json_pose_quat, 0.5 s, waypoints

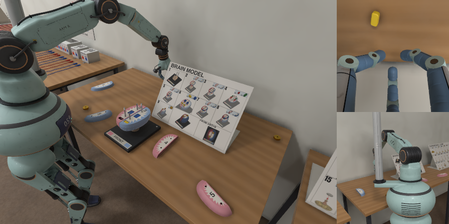R 605 383 81, 25 11 -96, -20 98 6, 29, tips 0 -23 146, 19 12 146, -19 11 147. Base. Camera 424 -697 598, 14 80 -58, 99 -14 4
{"arm": {"position": [0.605, 0.383, 0.081], "rotation": [0.132, -0.097, 0.986, 0.044], "gripper": 0.029, "thumb": [0.000, -0.023, 0.146], "index": [0.019, 0.012, 0.146], "middle": [-0.019, 0.011, 0.147]}, "base": [0.000, 0.000, 0.000]}

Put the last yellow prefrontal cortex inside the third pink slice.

{"arm": {"position": [0.601, 0.348, 0.082], "rotation": [0.040, 0.314, 0.948, 0.035], "gripper": 0.028, "index": [0.020, 0.012, 0.146], "middle": [-0.020, 0.011, 0.147]}}
